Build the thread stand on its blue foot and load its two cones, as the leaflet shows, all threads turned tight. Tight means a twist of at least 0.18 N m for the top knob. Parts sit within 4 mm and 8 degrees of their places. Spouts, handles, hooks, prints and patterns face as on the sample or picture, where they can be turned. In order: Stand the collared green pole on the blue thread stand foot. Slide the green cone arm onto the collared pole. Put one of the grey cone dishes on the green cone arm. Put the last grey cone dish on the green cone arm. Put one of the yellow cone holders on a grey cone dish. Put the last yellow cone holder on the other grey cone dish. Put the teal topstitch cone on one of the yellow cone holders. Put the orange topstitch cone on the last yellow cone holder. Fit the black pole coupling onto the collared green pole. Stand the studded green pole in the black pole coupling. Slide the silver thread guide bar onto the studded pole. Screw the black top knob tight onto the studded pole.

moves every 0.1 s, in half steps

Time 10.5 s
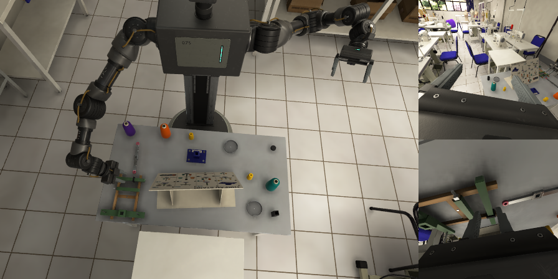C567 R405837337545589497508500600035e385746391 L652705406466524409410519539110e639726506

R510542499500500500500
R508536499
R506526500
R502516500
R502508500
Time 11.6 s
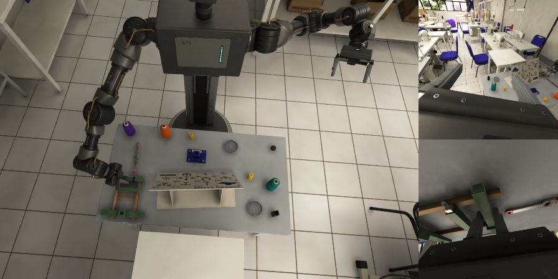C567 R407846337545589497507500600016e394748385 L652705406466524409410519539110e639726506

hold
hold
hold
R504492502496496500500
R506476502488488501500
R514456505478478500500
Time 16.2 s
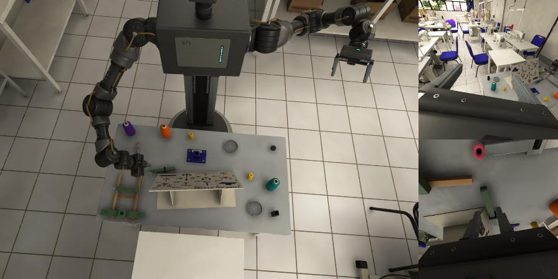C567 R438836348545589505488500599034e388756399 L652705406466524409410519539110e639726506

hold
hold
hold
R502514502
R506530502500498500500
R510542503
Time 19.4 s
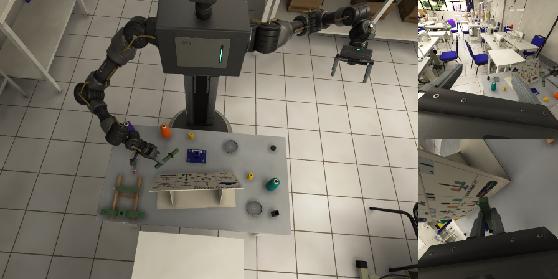C567 R457821354556578474429562533015e375757415 L652705406466524409410519539110e639726506

R547464515450452498500
R548466518450452498500
R550466518450452498500
R550468520452454498500
R552470520452454498500
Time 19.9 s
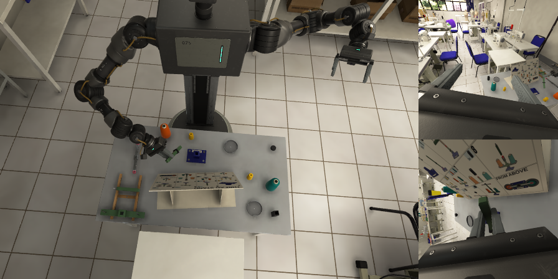C567 R469813358569565469428564474015e374758420 L652705406466524409410519539110e639726506

R552472522452454498500
R554474522452454496500
R554474524452452496500
R554476526452452498500
R556476528450452498500
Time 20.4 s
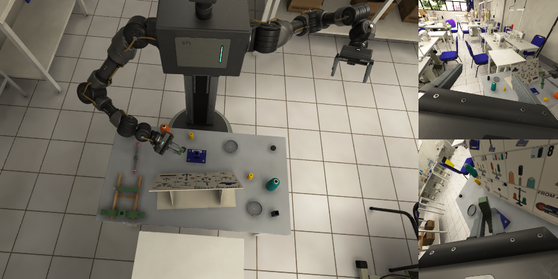C567 R481807364581552474448547429015e376760420 L652705406466524409410519539110e639726506

R558480528450454498500
R562482529452454498500
R558484530456458499500
R554490528460462499500
R544498523468470498500
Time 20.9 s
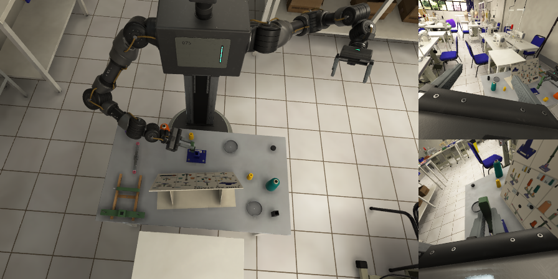C567 R497803371590542489484509402015e383763414 L652705406466524409410519539110e639726506

R533502516478478498500
R519504511486486499500
R508504505492492501500
hold
R498502500
hold
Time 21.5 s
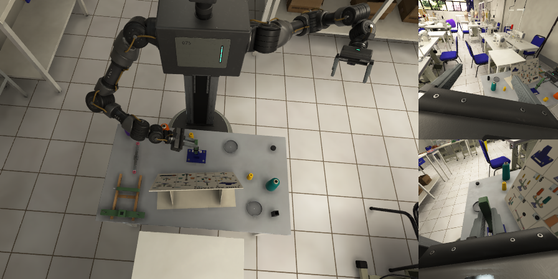C567 R501804373591541493493500400015e386764412 L652705406466524409410519539110e639726506

hold
hold
R502502498500500498500
R504506498
R504508498
R502510498
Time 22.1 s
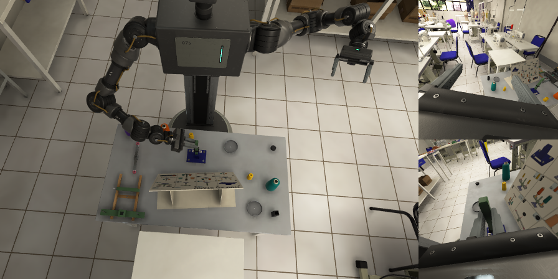C567 R501805373591541493493500400015e387765412 L652705406466524409410519539110e639726506

R500512498
R500512500
R500514500
R500516500
R500522500
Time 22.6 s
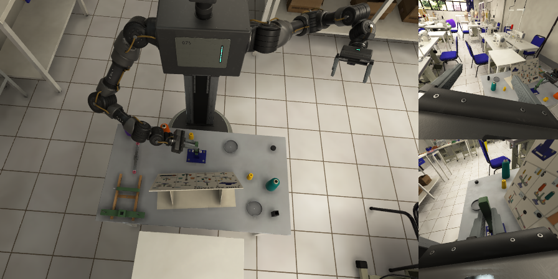C567 R501809373591541493493500400015e388766412 L652705406466524409410519539110e639726506

R500528500
R500530500
R498528500
R498522500
R500516500
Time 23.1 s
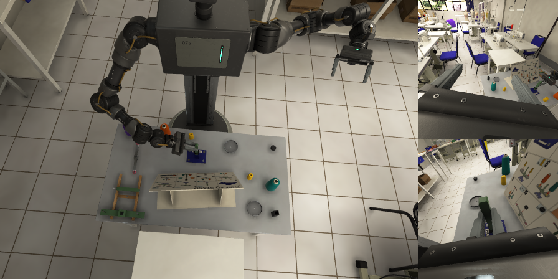C567 R501816373591541493493500400015e390768413 L652705406466524409410519539110e639726506

R500510500
R500506500
hold
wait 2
R500500498
hold
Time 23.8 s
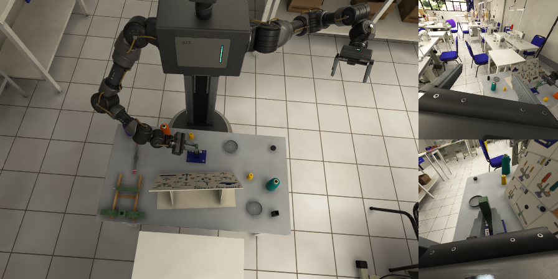C567 R501816372591541493493500400015e390768413 L652705406466524409410519539110e639726506

hold
hold
R500500500
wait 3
R500500500500500500519
hold
hold
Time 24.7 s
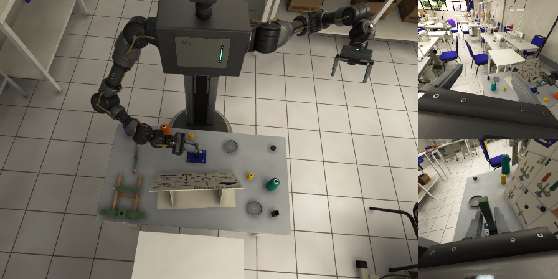C567 R501816372591541493493500400033e390768413 L652705406466524409410519539110e639726506

hold
R494498500 L498502496500500500490
R476488502 L487512483502500500500
R452480502500502500500 L473524464506498500500
R425480490504512502500 L458538443508496499500
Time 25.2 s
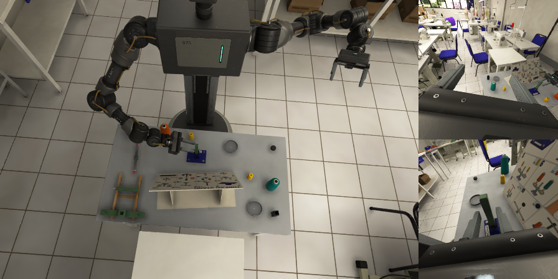C567 R495814373591541492491500400034e386766414 L649708401467526409409518539100e640728505

R402484473508524505500 L446550428510496499500
R386490454513536509500 L438558418514496499500e521522458
R379496443515542513500 L435566413516496499500e530512448
R381502433517546515500 L437570410516496497500e534508443
R382504425517548515500 L437572410516494497500e537500437
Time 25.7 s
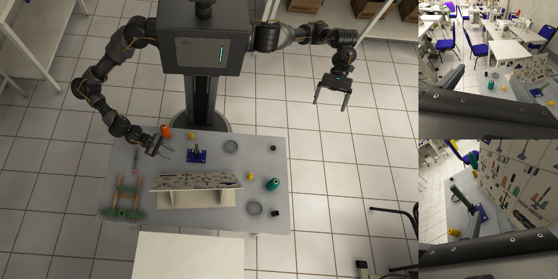C567 R466812360580552469459510409034e371756423 L633724380470537412408515537100e646732494

R384504418517550515500 L437574412516494499500e541490429
R385508414517552515520 L437576414518494499500e544480420
R389510408517554517500 L437578414518494499500e547470410
R395510404519554517500 L437580414518494499500e546458396
R398510401519554517500 L439582414520494499500
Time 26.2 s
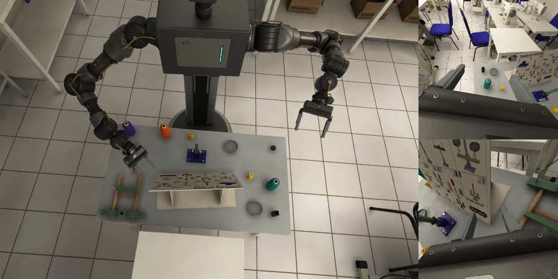C567 R439814337552568448422514439054e366750423 L617743358475550417407510535100e657727473

R402510397519554517500 L442582416520494497500e553396374
R408514397517552517500 L446584418520494497500e543356348
R412516392517552517500 L446590422520494497500e521350322
R418518390517550517500 L446592422520494499500
R426518389517546517500 L446594422518494499500e468438308
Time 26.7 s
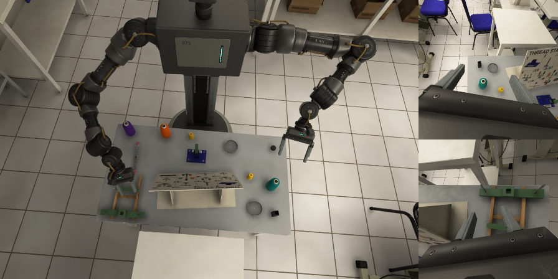C567 R416818310518581444402508481054e374749407 L604764338480564426405506531100e664696433

R438520396515542515500 L446594422518494499500e456504339
R453522409513536511500 L444600424518494499500e447542356
R469522430511526509500 L446602426518494499500
R480522451507518508500 L451600430518494499500
R488518475 L453602433518494499500
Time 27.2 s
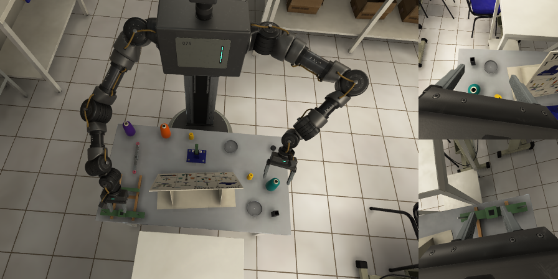C567 R406823292498586450400501506054e391748387 L591789320484575436404503527100e649700396

R495512490502504502500 L455604437518494499500
R498504498 L459606441516494497500e411548408
R502502500 L464610445516496497500e406556419
L468616448516496499500e407562433
L472616452516496499500e408576449
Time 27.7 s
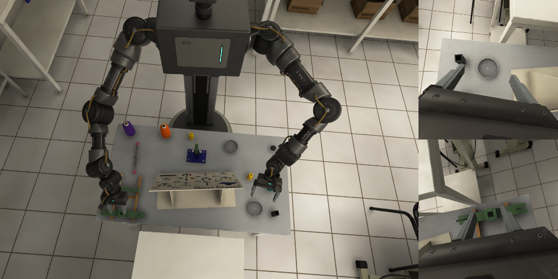C567 R406825291497587450400501507054e394747385 L582817305488584447403501523100e627713375

L479612461514496499500e411578461
R500498500 L486600471512496497500
L493580481508496497500
L495556488506498500500
L500534494
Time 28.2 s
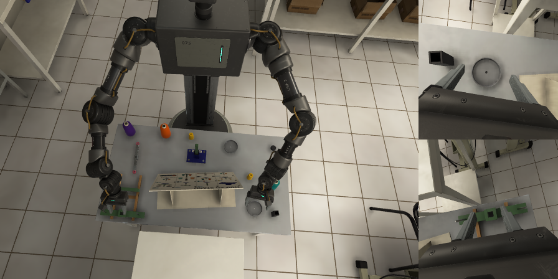C567 R406825291497587450400501507054e394747385 L578838299490588454402500521100e609730368

L502518498
L500506498
hold
hold
hold
R500520500
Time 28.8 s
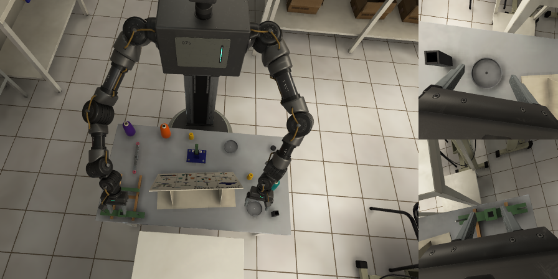C567 R406824291497587450400501507054e394747385 L578839299490588454402500521100e607732368

R500544500 L502500502500498500500
R500562502500502502500
R500564500498502502500 L500500500
R500554502
R500540502
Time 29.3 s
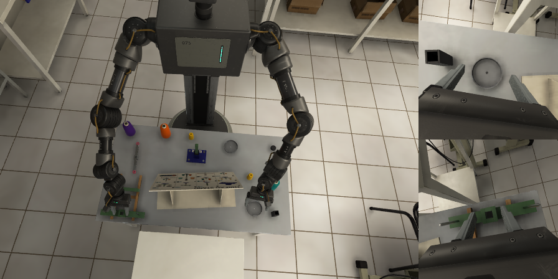C567 R406838291496587450400500508054e402751383 L579839299490588454402500520100e607732368

R500524502
R500514502
hold
hold
hold
R500500500500500500471
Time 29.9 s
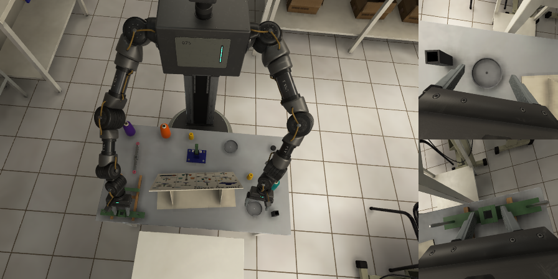C567 R406841291496586450400500508054e405752382 L578839299490588454402500520100e607732368

hold
hold
hold
hold
hold
R500486500
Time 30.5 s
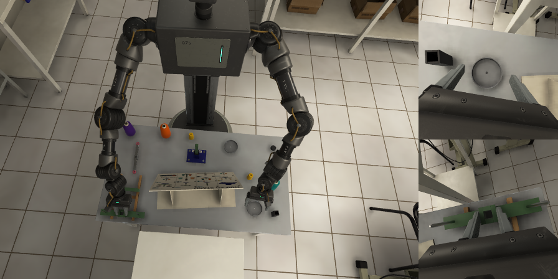C567 R406841291496586450400500508035e405752382 L578839299490588454402500520100e607732368

R500464500
R502432500
R506406502
R512386501
R518372503
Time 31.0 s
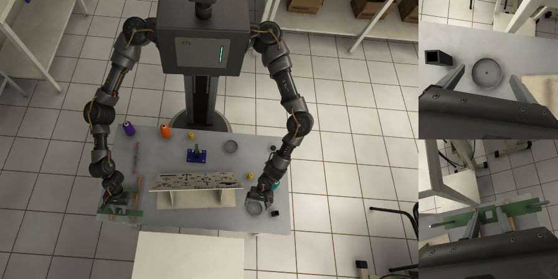C567 R407824291496586450400500508035e393747385 L578839299490588454402500520100e607732368

R524368504e468466498
R533366506
R543372509
R553374514
R566382521e511450461
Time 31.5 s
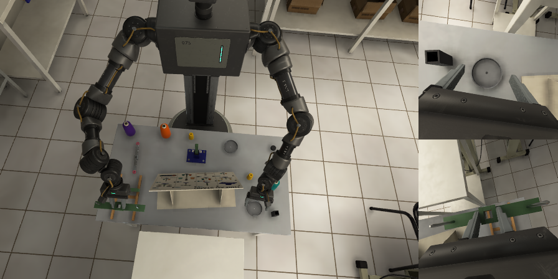C567 R415795293496586450400500508035e389739383 L578839299490588454402500520100e607732368

R574390527e511426453
R581400534e506402451
R589408543e502374452
R594424555e511360453
R597438565e527362456
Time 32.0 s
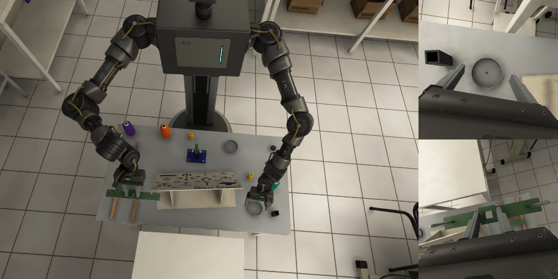C567 R437769303496586449400500508035e391714372 L578839299490588454402500520100e607732368

R600452575e545374459
R602464581e565386463
R601478585e584394464
R599490591e598392469
R597500595e618396473
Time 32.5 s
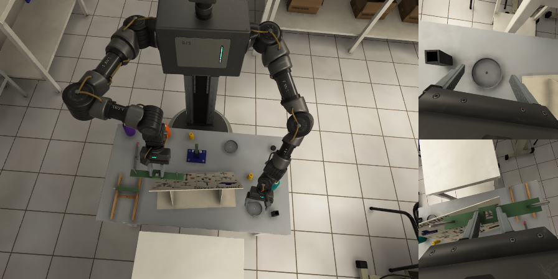C567 R462761323496586449400500508035e407686362 L578839299490588454402500520100e607732368

R594510597e639402482
R590522600e660410492
R584532602e677426505
R580542600e686450516
R574552599e678494521
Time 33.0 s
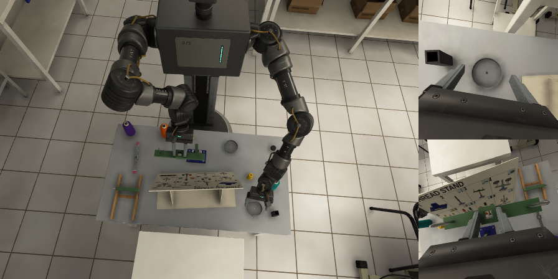C567 R483767347496586450400500508035e447666361 L579839299490588454402500520100e607732368

R567562595e660534520
R561574590e642566521
R550582578
R539588563e581612512
R528582546e538628499
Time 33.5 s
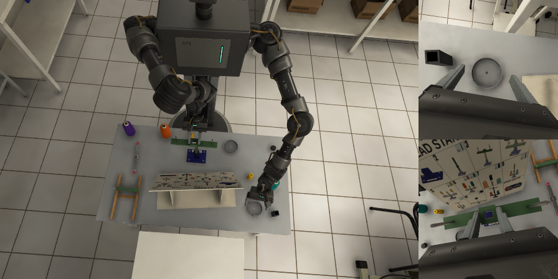C567 R497784367496586450400500508035e481683366 L578839299490588454402500520100e608732368

R514570527e512608495
R505550512e500572496
R500530504
R500512502
hold
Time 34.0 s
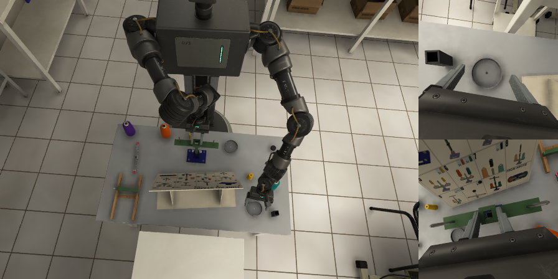C567 R500798372496586450400500508035e482700366 L578839299490588454402500520100e607732368

hold
hold
R500504500 L500510498
R500508500 L500522498
R500512502 L498530498
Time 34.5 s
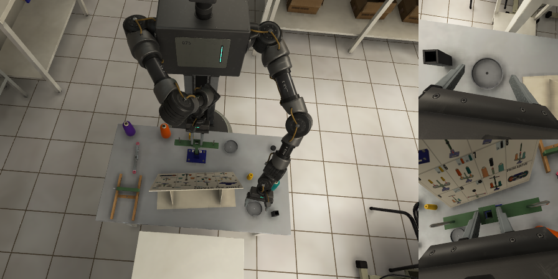C567 R500799372496586450400500508035e482701366 L579841299490588454402500520100e606734369

R500512502 L498530496500502498500
R500514502 L500526496
R500514500 L500520496
R500516500 L500512498
R500518502e498524504 L500508500
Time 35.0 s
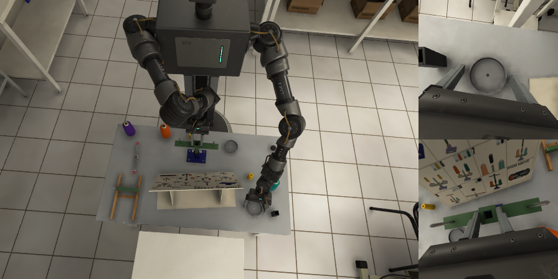C567 R500803372496586450400500508035e482705366 L578847298490588454402500521100e601739369

R500528504498500502500e500534502
R500538502
R500550500
R498560500
R498564502
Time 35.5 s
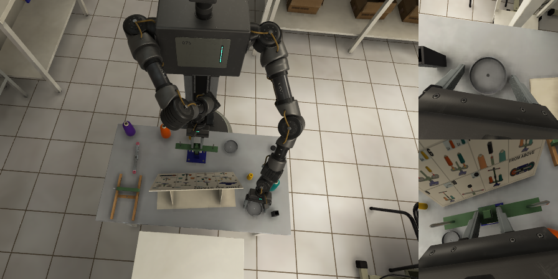C567 R500814372495586449400499508035e481715367 L578847298491588454402500521100e601739369

R498562502
R500552500e478554506
R500542500e470552502
R498530500
R498520502
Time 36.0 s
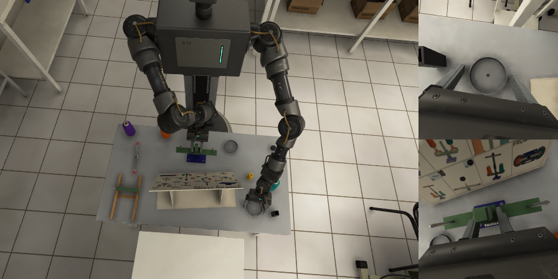C567 R500826372495586449400499508035e476728369 L578847298491588454402501521100e601739369

R500510500
R500506502
hold
hold
hold
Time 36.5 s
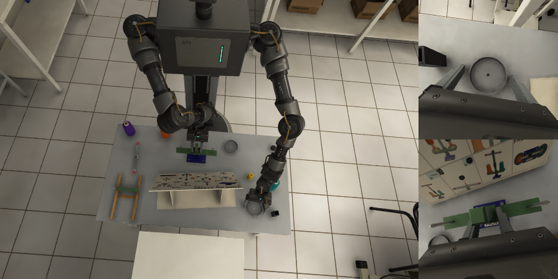C567 R500827372495586449400499508035e476729369 L578847298491588454402501521100e601739369

R500500500500500500500
hold
hold
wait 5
R500500500500500500519 L500500500500500500476
hold
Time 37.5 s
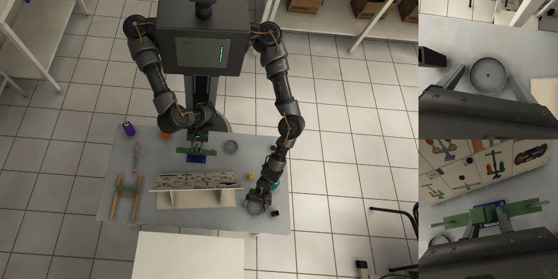C567 R500827372495586449400499508035e476729369 L578847298491588454402501521100e601739369

hold
hold
hold
hold
R500494504 L500494502
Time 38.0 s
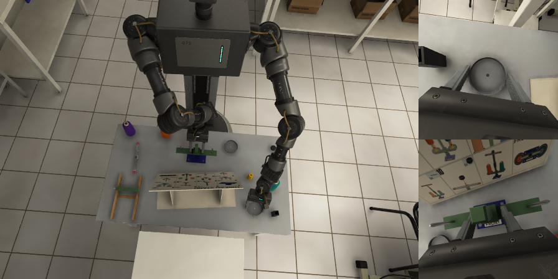C567 R500827372495586449400499508054e476729369 L578847298491588454402500521081e601739369

R501478512 L498474504500502500500
R500456524500494500500 L499450510500506500500
R496430532502478500500e528440494 L496424524500510500500
R485414537502460500500e523420486 L493408543500512502500
R461414535504446502500e502412480 L487400561500516502500
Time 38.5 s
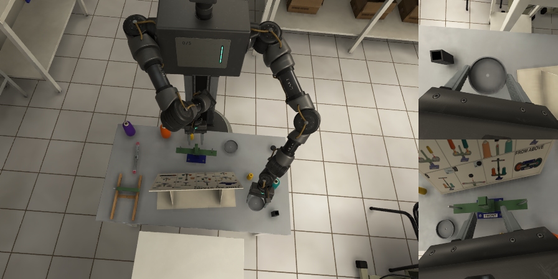C567 R498812379505587450401499489054e481719368 L577831304487588454404500528081e613727369

R438428531504442502500e474430472 L479406574500518500500
R427452519504448502500 L475422572500516500500
R429472511504456502500 L475440564502514500500
R434486507504460502500 L476452558502512500500
R442492504504466500500 L476460552502512500500
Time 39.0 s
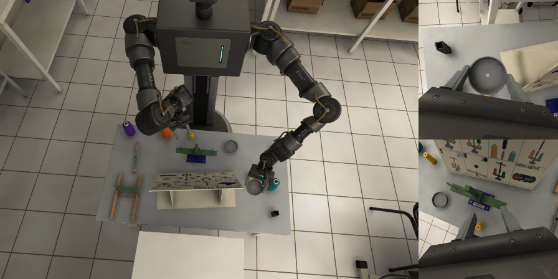C567 R482803383523588459414499450054e460710359 L572814321482588456408501539081e626712374

R446498502504472500500 L477468546500510502500
R450500502502476500500 L477472540500508500500
R452500502502476500500 L479474540500508500500
R454500501502476498500 L479474540500508500500e506480502
R440504499500482498500e294566642 L470468554500510502500e504478502
